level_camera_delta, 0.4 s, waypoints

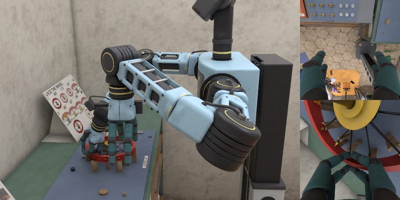R -271 596 1208, -40 88 26, 51 45 -73, 0, tips 19 -7 130, 19 7 130, -19 5 129, -19 -5 129. L -71 350 725, 0 100 0, 8 0 100, 112, tips 19 66 131, 19 -66 131, -19 -66 131, -19 66 131. Base. Camera 683, -1 30 95, 100 2 0

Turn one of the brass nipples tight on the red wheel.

R502503497539488516501t500514493i500479488m500481489r500520488 L500500500 B500500500
